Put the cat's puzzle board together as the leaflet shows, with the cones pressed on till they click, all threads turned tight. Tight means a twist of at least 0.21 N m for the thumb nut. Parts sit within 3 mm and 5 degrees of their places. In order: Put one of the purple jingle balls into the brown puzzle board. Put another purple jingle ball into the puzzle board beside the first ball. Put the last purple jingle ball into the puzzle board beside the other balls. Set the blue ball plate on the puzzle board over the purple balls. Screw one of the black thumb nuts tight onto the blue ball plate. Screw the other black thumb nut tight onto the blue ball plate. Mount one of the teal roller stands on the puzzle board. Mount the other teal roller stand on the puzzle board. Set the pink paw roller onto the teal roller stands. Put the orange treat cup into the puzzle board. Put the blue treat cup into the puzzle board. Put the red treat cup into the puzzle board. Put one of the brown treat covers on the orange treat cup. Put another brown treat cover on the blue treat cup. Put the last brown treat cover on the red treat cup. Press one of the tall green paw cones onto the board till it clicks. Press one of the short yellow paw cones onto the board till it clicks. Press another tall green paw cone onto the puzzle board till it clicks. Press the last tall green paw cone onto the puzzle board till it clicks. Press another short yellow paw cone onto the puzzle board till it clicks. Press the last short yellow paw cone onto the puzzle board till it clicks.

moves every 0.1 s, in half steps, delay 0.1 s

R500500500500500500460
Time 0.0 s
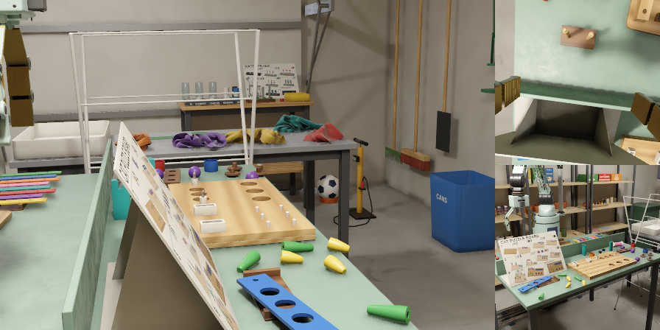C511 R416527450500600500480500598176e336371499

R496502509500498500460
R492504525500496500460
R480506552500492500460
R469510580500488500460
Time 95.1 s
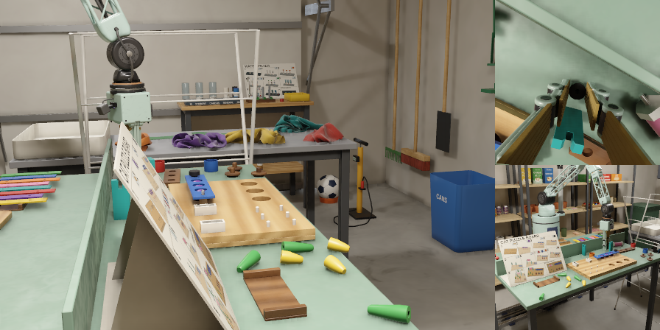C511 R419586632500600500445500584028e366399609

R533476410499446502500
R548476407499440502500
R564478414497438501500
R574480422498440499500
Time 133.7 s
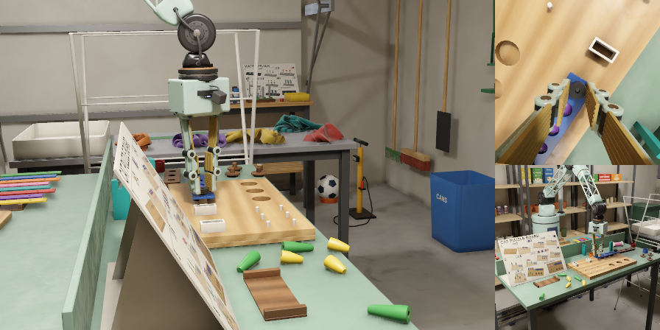C511 R470576580500600500413500450028e384411571

R500500500500582500500
R500500500500582500500
R500500500500582500500
R500500500500582500500
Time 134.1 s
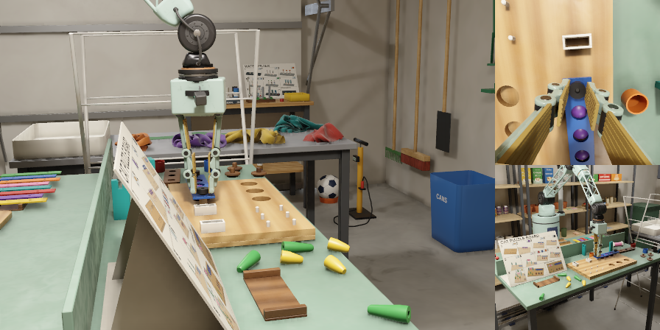C511 R470576580500600500400500509028e384411571

R500500500500582500500
R500500500500582500500
R500500500500582500500
R500500500500584500500
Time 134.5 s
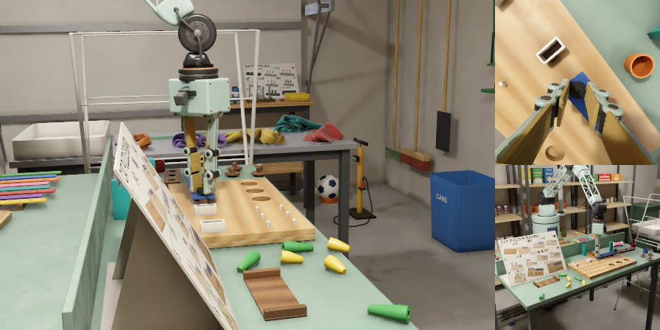C511 R470576580500600500423500564028e384411571

R500500500500582500500
R500498500500582500500
R500498500500582500500
R500498500500582500500
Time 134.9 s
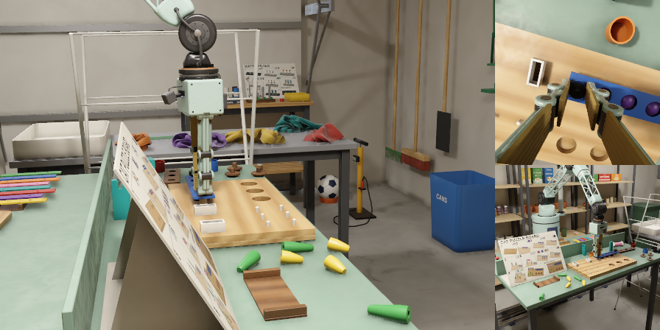C511 R470576580500600500474500597028e384411571

R500498500500582500500
R500498500500582500500
R500498500500584500500
R500498500500582500500
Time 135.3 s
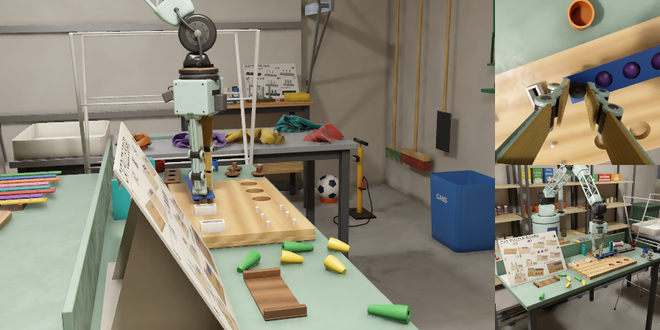C511 R470576580500600500534500594028e384411570

R500498500500582500500
R500498500500582500500
R500498500500582500500
R500498500500582500500
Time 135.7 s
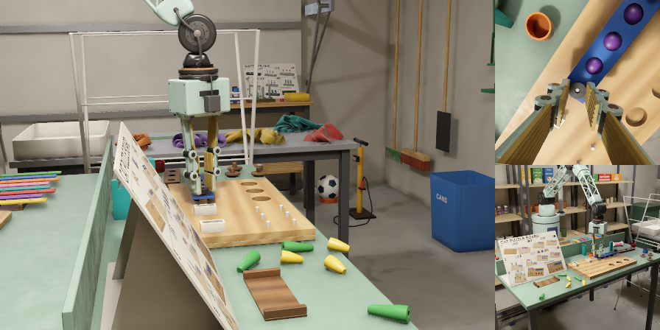C511 R470576580500600500582500557028e384411570

R500498500500584500500
R500498500499584502500
R500498500500584500500
R500500500500582500500
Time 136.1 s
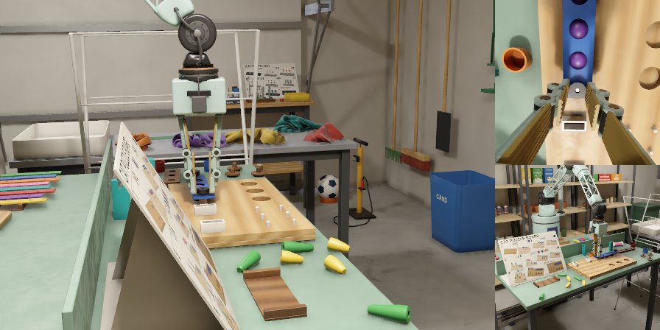C511 R470576580499600500600501500030e385411571

R500500500501556498500
R500500500500524500500
hold
hold
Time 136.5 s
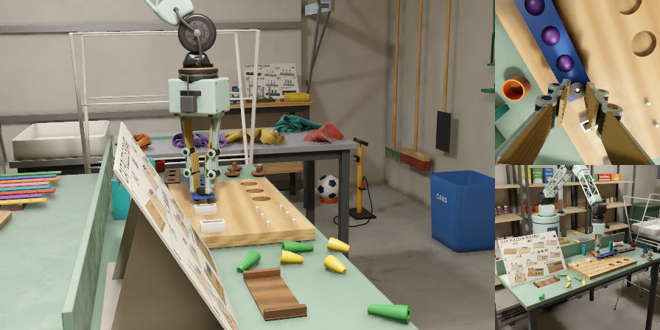C511 R470576580500600500592500460027e384411570

R500500500500534500500
R500500500500568500500
R500500500500566500500
R500500500500534500500
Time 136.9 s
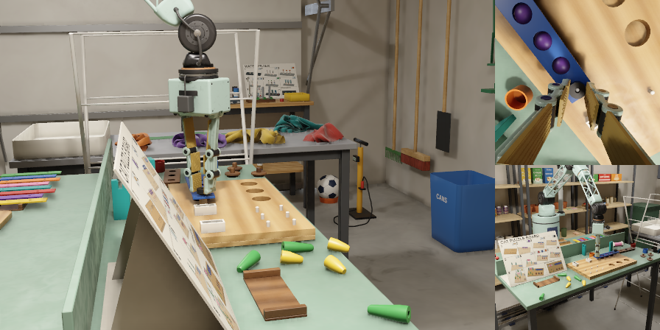C511 R470576580500600500580500440029e384411571

hold
hold
R500500500500502500510
hold
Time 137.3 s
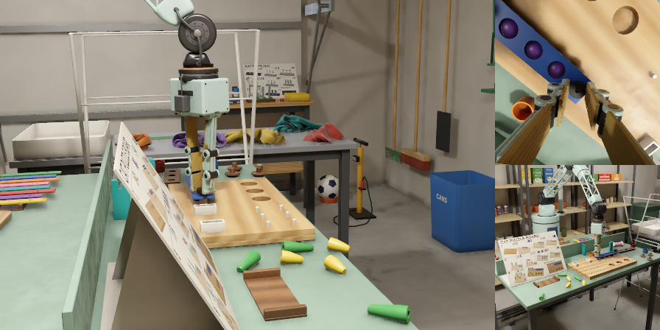C511 R470576580500600500571500429029e384411571

hold
hold
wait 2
R499484502500500500505
R494468508500496500500
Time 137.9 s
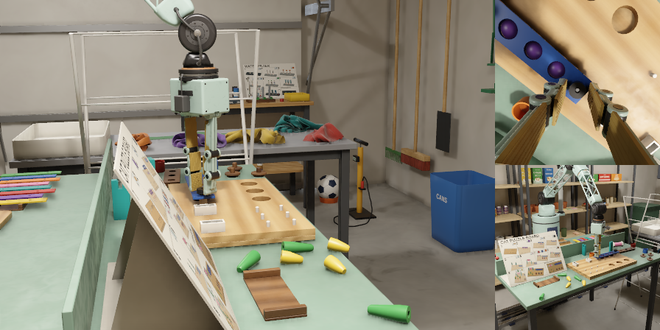C511 R470576580500600500570500429039e384411571

R472460536500478500500
R451464566500460500500
R438468585500450500500
R434468590499446502500
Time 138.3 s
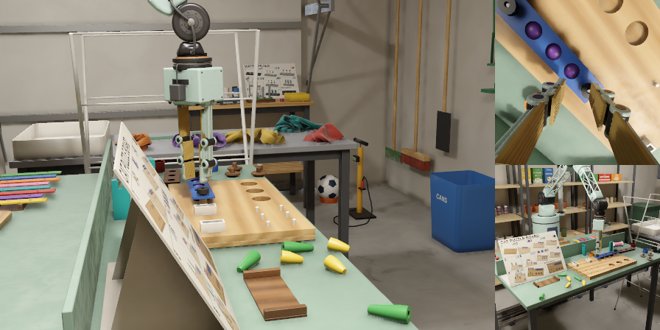C511 R465569587500600500580500440044e379404575

R434470590499444502500
R434468591499446502500
R434470590500446504500
R434470590500446504500
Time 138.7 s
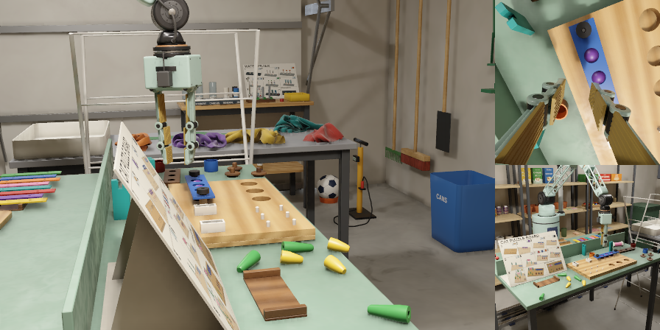C511 R452563607502600499597498476044e370394587

R434470590500446504500
R434468590501446503500
R437474589501446503500
R442482582503448503500
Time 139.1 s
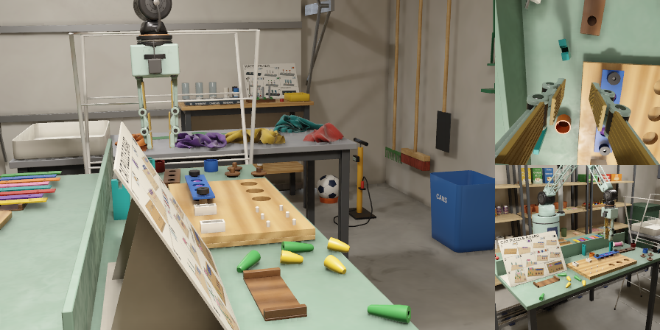C511 R438556626501600499599499516044e360387598

R461502553502468505500
R484524522501488503500
R498524506
R497510501503500503500
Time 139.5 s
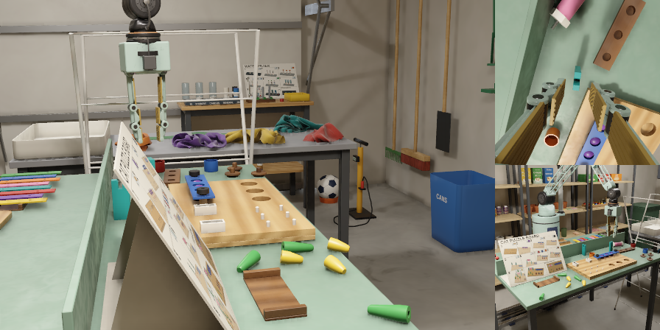C511 R430556638501600499592499540044e355386605

hold
hold
R500512500500500500484
R500524500
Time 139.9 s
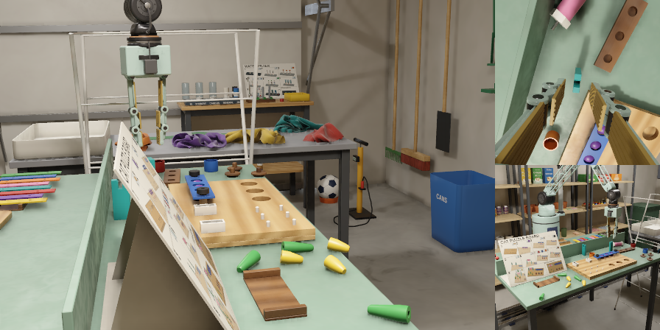C511 R430557638500600500592500540044e357387605

R500544500
R498554499502498501500
R500558500
R500554500
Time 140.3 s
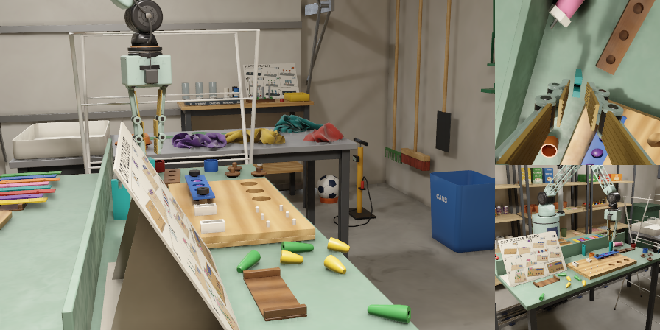C511 R430565638499600500591501541028e360391607

R500540500
R498530499
R500516500
hold
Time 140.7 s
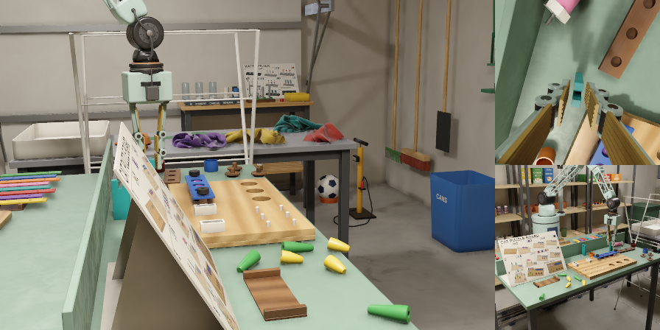C511 R430575638499600500591501541028e364397608

hold
R498500499501500498472
R500500500
R500500500500500500500
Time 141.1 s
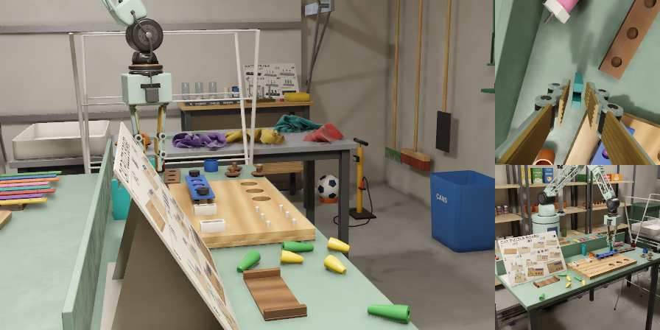C511 R430575638500600501591500541028e365397608

hold
hold
hold
hold
hold
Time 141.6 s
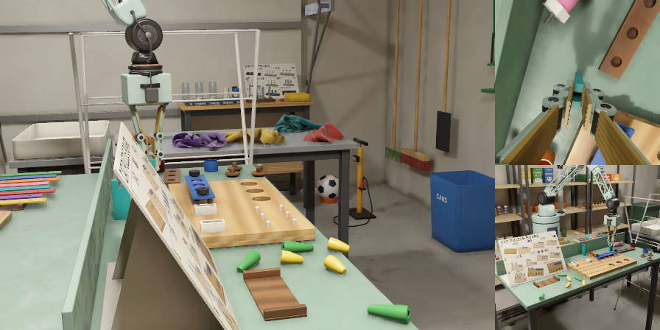C511 R430575638500600501591500541013e365397608

R499484497
R498468490500498500500
R491464459500484500500
R486474425500468500500
R499482400499462502500
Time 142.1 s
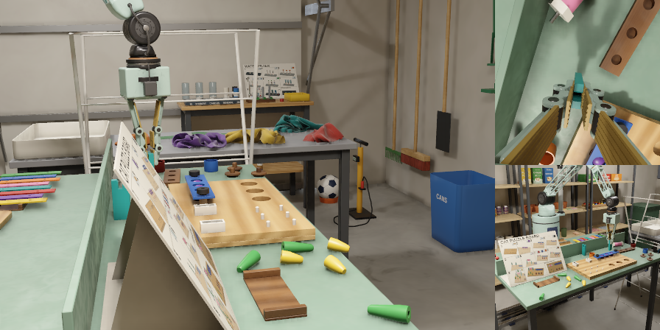C511 R429570635500600500589500545013e362393605

R517480392499460502500
R534484393498456504500
R545484397497450501500
R554482401498452499500
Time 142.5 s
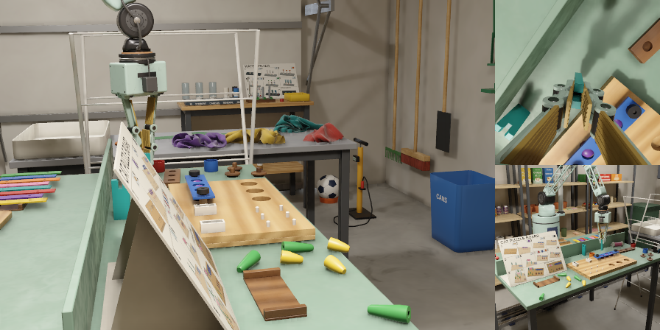C511 R431567613500600502571499570013e363388591

R558482403496454498500
R558484403496456498500
R560484404496454498500
R564484405497452497500
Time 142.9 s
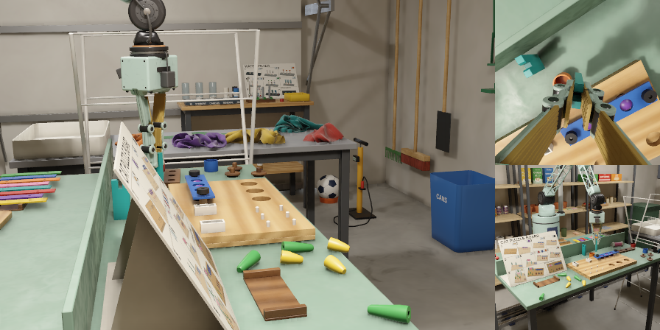C511 R441563592499600502543499590013e367388577

R568486411499450497500
R573486418499454497500
R582488424496460498500
R588488435497462497500
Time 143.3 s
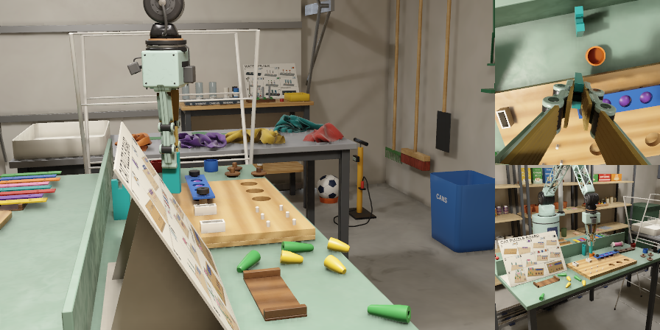C511 R455560573499600502508498600013e372392565

R587494448497462497500
R561506467499474497500
R533518483498488495500
R513516495499496493500
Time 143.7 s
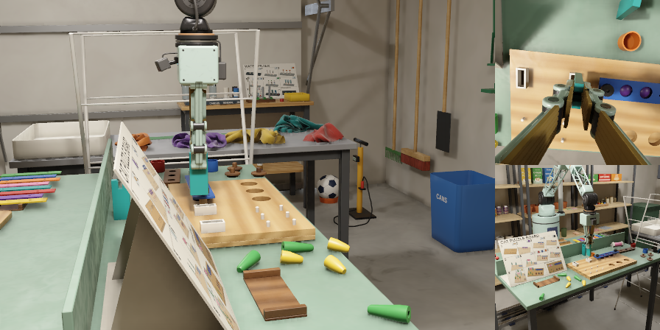C511 R471558561497600501483498599013e379402558

hold
hold
hold
R499508502499500502500
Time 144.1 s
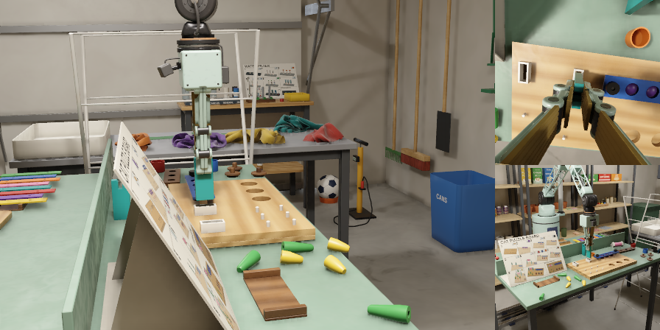C511 R473560560500600501481499598013e380402558

R499518502498498504500
R502524501
R502522501498500499500
R500520500
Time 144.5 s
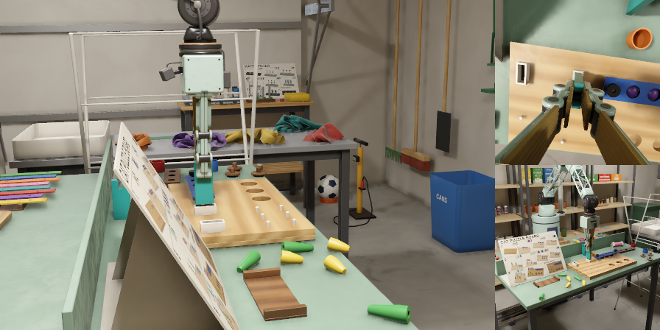C511 R473563560498600500480500598013e382405558

R497520501
R500520500
R500516500
hold
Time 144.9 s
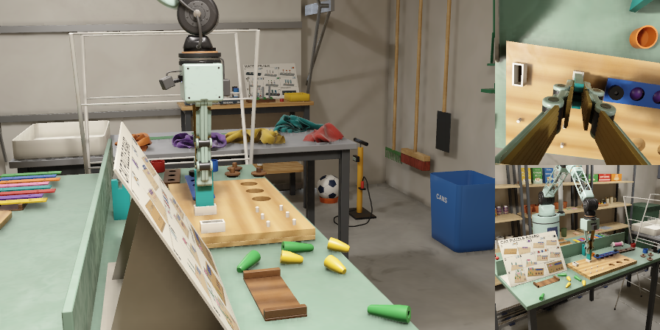C511 R473567560499600499480501598013e383407559

hold
hold
hold
R500500500500500500510
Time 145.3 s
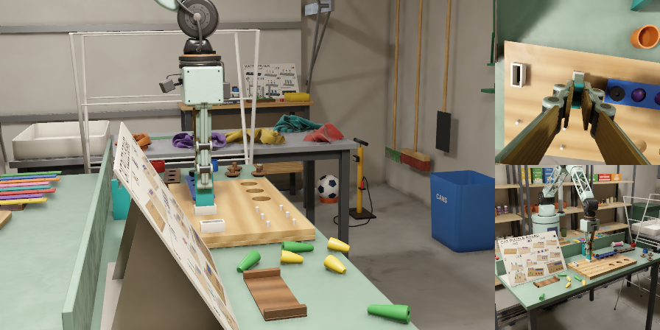C511 R473569560499600499480500598013e383408559

hold
hold
hold
hold
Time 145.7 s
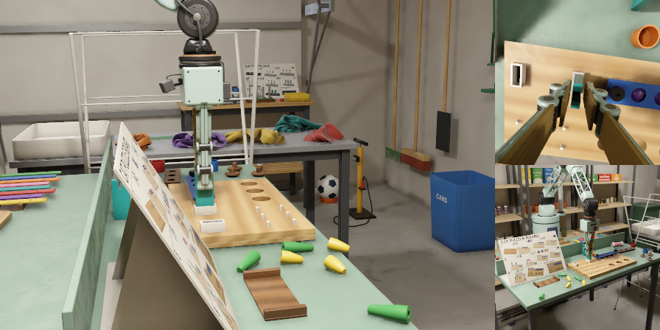C511 R473569560499600499480500598023e383408559

hold
R500484500
R497466501500500500521
R483448504
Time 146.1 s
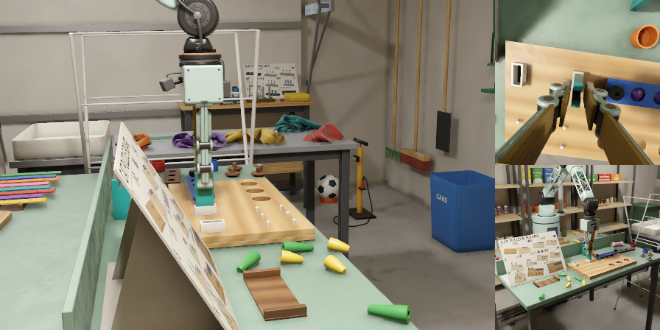C511 R473567560499600499480500598023e383407559

R464446509
R434458518
R405474525
R392486531
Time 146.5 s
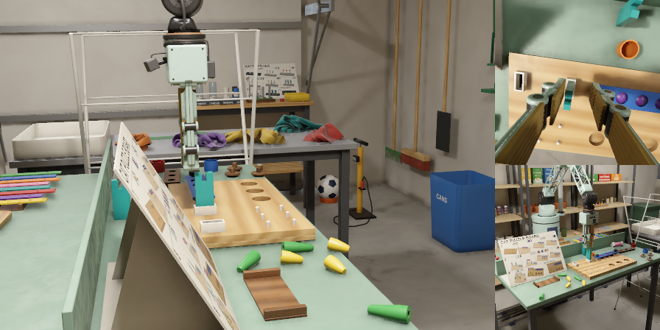C511 R463557563500600499481501598044e375396560

R389486532
R390484530
R391486528502498505500
R393488529
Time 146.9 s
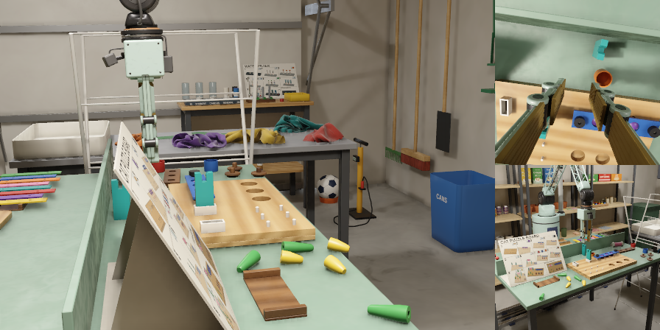C511 R440554570502600499480501598044e363382564

R402496526
R437512517
R473528508
R497526503
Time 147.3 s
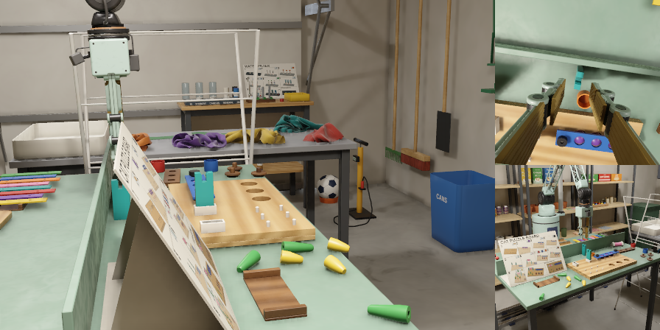C511 R423554575502600500480501598044e354373567

hold
hold
R501500498
hold
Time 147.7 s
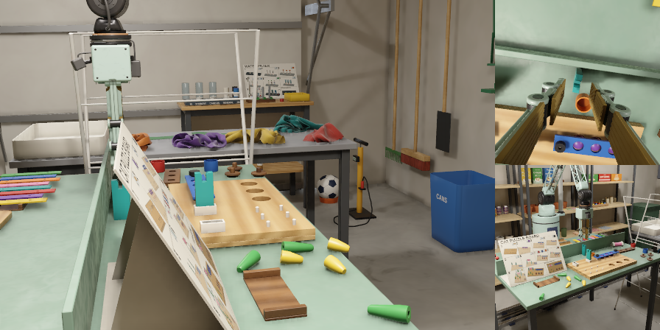C511 R423557575500600500480500598044e356375568

hold
R499512502500504500484
R499526502500508500500
R500544500500510500500
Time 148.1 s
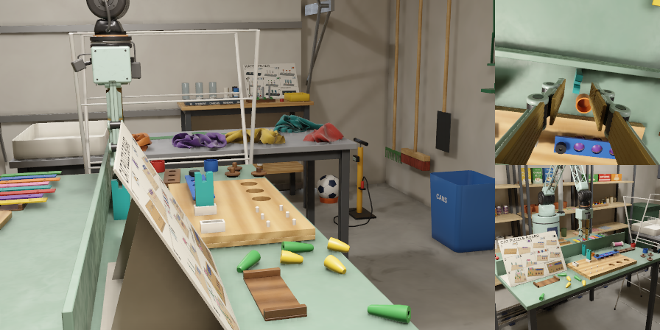C511 R423558575499600500482500598042e356376568

R500554500501512498500
R498560499
R500554500
R500542500
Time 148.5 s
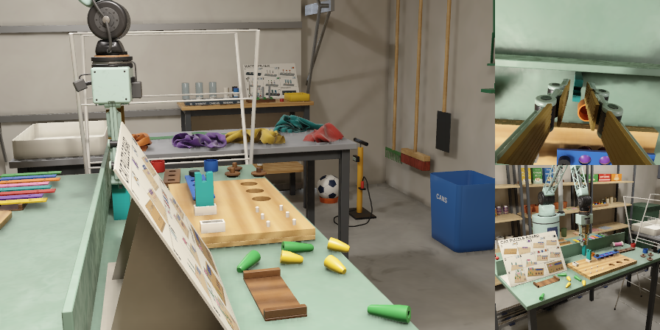C511 R423570575499600500488499599028e363382568

R500530500
R498516499
hold
hold
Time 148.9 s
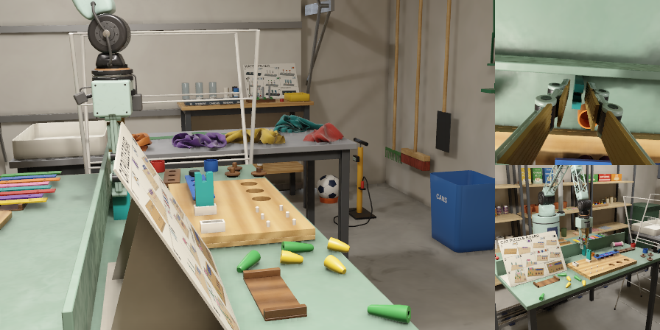C511 R423575575500600501488499599028e367387569

R500498500500502500472
hold
hold
hold
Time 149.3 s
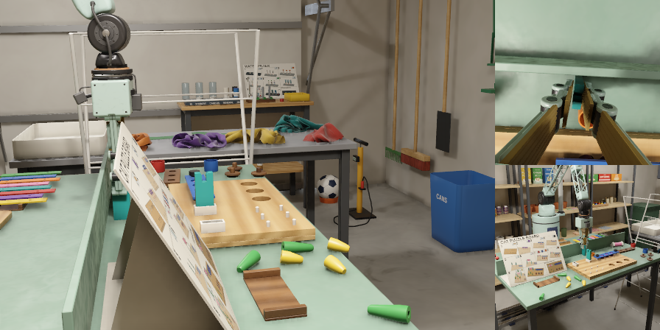C511 R423575575500600501488499599014e367387569

hold
hold
R503484499
R509468495
R532462475500498500500
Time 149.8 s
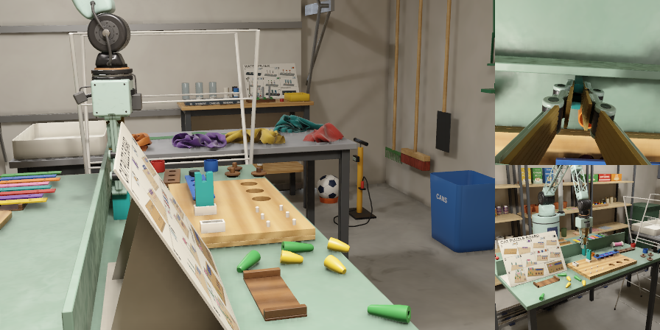C511 R423574575500600501488499599013e366386568

R564472451500496500500
R583478435
R588478430500498500500
R590480429499496497500
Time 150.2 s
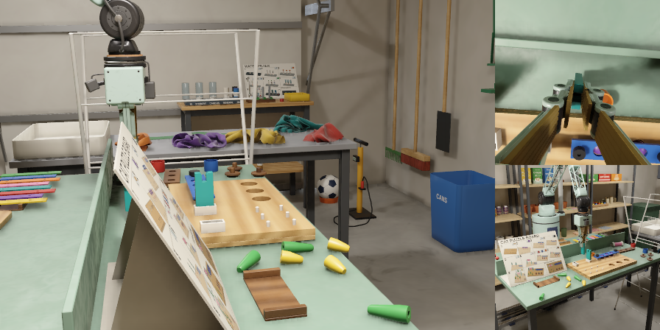C511 R434567566499600501487499599013e367386562

R590480429
R590480429497496497500
R590480431
R590480431498498495500
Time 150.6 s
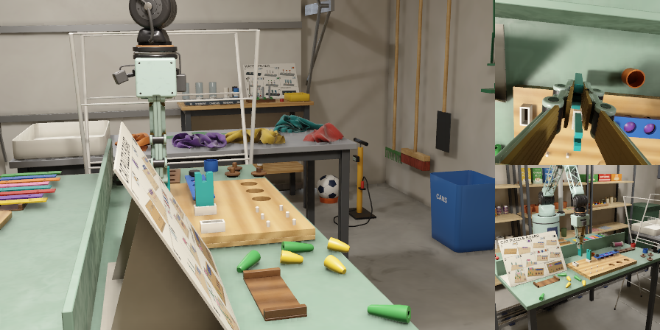C511 R452563551498600501484498599013e372393552

R588482430498496495500
R587482432
R581486436497498497500
R557500457497498497500
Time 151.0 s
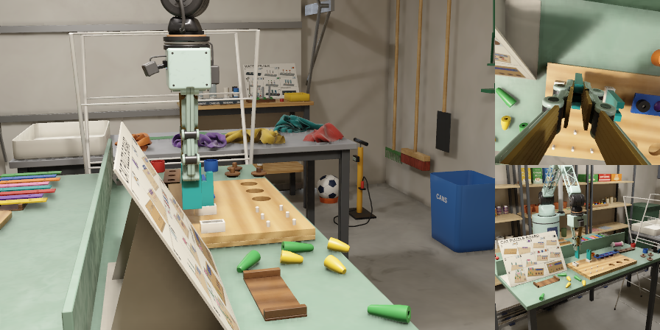C511 R470558536498600501482499598013e379401543

R532516476
R512516492
hold
hold
